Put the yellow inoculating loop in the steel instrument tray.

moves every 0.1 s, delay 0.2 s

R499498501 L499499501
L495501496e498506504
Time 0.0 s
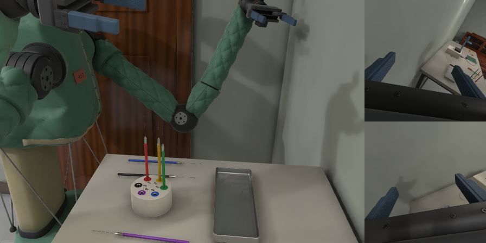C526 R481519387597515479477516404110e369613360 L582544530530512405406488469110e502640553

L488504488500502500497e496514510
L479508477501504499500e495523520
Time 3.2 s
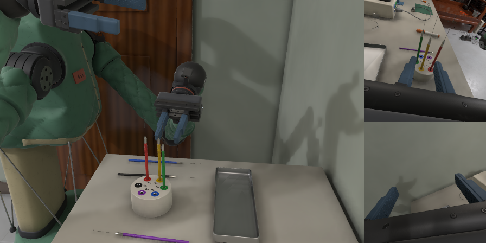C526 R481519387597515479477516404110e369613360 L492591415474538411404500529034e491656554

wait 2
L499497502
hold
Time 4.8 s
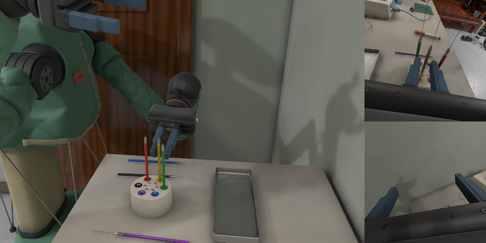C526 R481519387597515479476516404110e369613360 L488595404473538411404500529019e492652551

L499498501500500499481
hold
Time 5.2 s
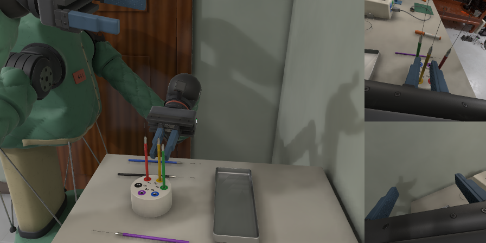C526 R481519387597515479476516404110e369613360 L488595403474538411404500528017e492652551

L499497501
L499492501
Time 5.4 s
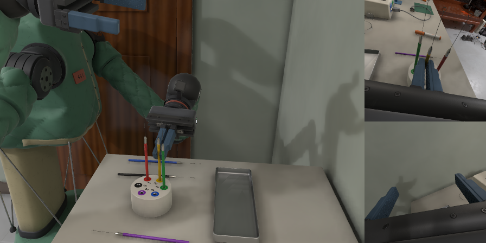C526 R481519387597515479476516404110e369613360 L488595403474538411404500528005e492652551

L499485501
L499476501e510482495
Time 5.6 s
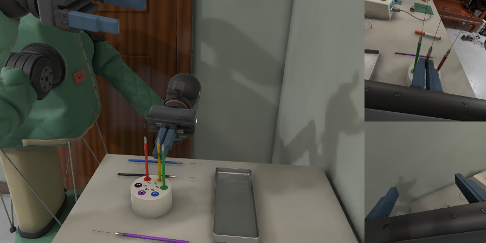C526 R481519387597515479477516404110e369613360 L488595403474538411404500528005e492652551

L499470501e522470501
L500471501e521470501
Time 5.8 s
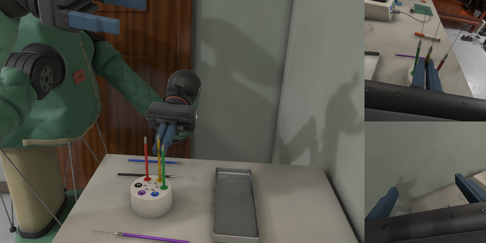C526 R481519387597515479477516404110e369613360 L488592403474538411404500529005e493650550

L500477502e510481497
L499487501e502492495
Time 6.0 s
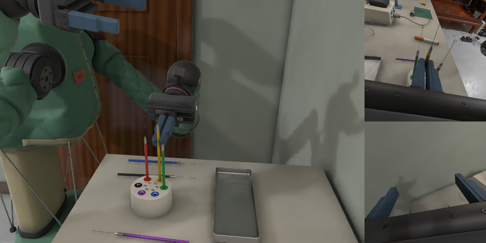C526 R481519387597515479477516404110e369613360 L488585403474538411404500528005e497644550

hold
hold
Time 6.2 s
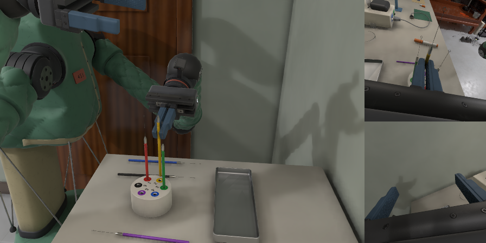C526 R481519387597515479476516404110e369613360 L488581403474538411404500528005e500640550

hold
hold
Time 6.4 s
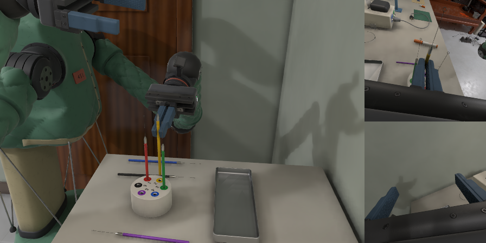C526 R481519387597515479477516404110e369613360 L488581403474538411404500528005e500639550

hold
hold
L498498502
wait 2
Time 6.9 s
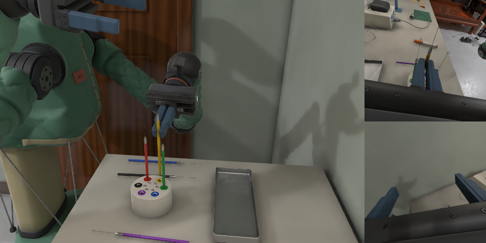C526 R481519387597515479477516404110e369613360 L488581403474538411404500528005e500639550

hold
L503497501499503498500
L506496502498506495500
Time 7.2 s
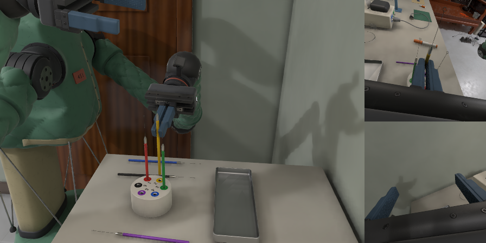C526 R481519387597515479477516404110e369613360 L488581403474538411404500528005e500639550

L510496503498510491500
L511497503498513488500e516477506
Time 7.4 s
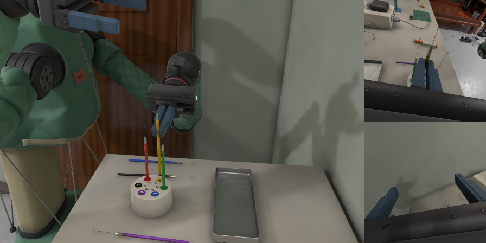C526 R481519387597515479477516404110e369613360 L488581403473538411405501530005e501639550

L511496503497514487500e522469510
L512497503497514487500e516473505
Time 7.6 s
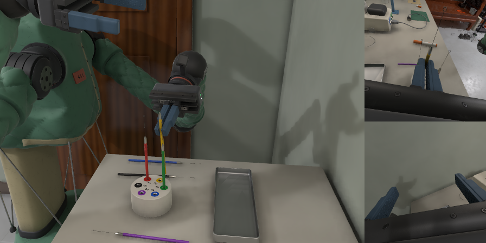C526 R481519387597515479477516404110e369613360 L490581404469538413407508536005e502637550

L510499502497514487500e510479500
L510499502497514487500e513473502
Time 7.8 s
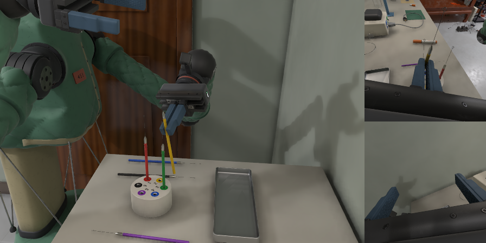C526 R481519387597515479476516404110e369613360 L493580404464540416412517545005e507631553

L510500502498514487500e511474500
L510500502498514487500e505479493
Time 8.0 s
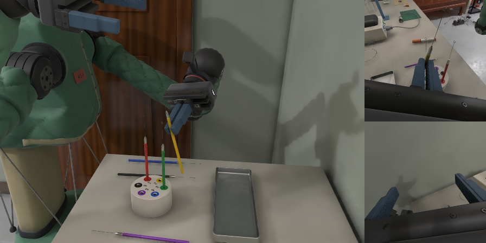C526 R481519387597515479476516404110e369613360 L495580404459541419420526553005e509626554

L508502501497515487500
L509502501497515486500
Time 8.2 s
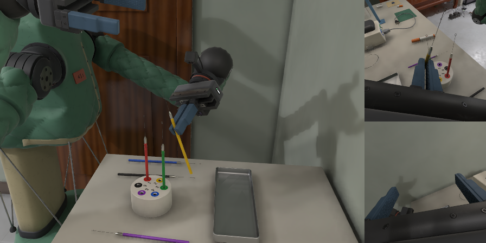C526 R481519387597515479477516404110e369613360 L498580404456544422428534561005e513620555

L509503501498514486500
L509504501498514486500
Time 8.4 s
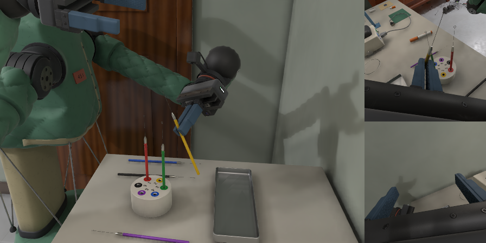C526 R481519387597515479476516404110e369613360 L500581404452547426439542567005e513617554

L509504501497514487500
L509505500497514487500
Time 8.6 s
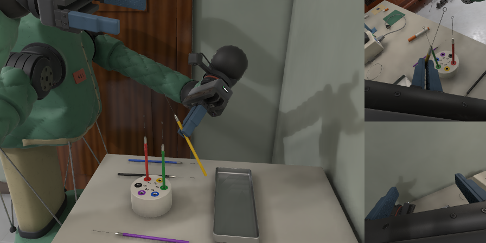C526 R481519387597515479476516404110e369613360 L502582404449551431451549572005e513615552

L509506500498514487500
L509506500498514486500
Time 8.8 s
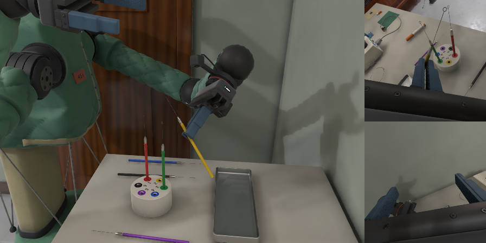C526 R481519387597515479476516404110e369613360 L504583404447554435463555575005e513612550

L509507500497514486500
L508507500497514486500
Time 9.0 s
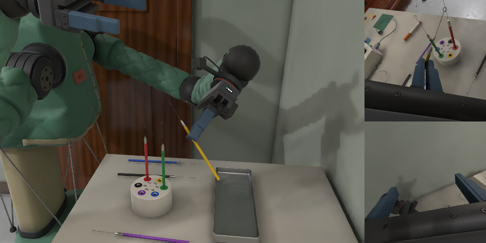C526 R481519387597515479476516404110e369613360 L506585404446558439477559577005e513609548

L508508500498514487500
L509508500498514487500
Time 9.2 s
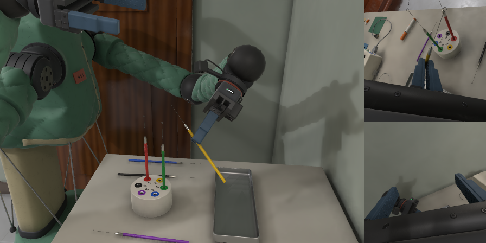C526 R481519387597515479476516404110e369613360 L508587404446562444491562578005e513606546

L510509500497514486500
L509509500497514486500
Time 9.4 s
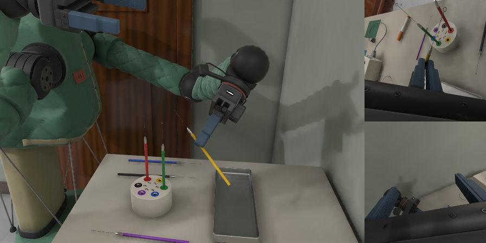C526 R481519387597515479476516404110e369613360 L510589403446567448505564577005e512603544

L509510500498514486500
L509509500498514487500
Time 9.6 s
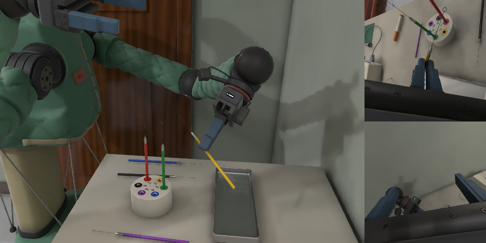C526 R481519387597515479476516404110e369613360 L512591403448571452519564574005e512600543

L509509500497514487500
L508510500497514487500
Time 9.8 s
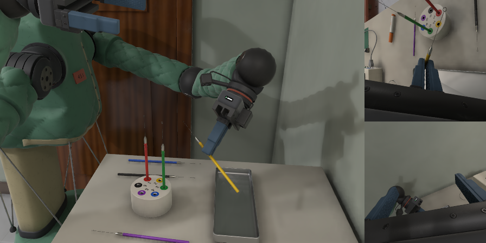C526 R481519387597515479476516404110e369613360 L514594403450575456533563570005e512598541

L508510500497514486500
L508509500497514486500e496487489
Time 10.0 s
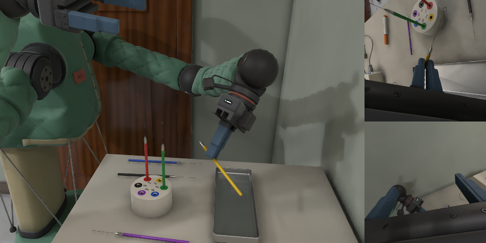C526 R481519387597515479476516404110e369613360 L516596402453578460546561565005e511595540

L509510499498514486500e495486490
L509509499498514487500
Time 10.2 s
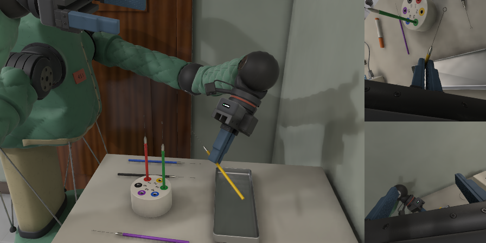C526 R481519387597515479476516404110e369613360 L518598402457582463558557559005e511594539

L508509500497514487500
L508510500497514486500
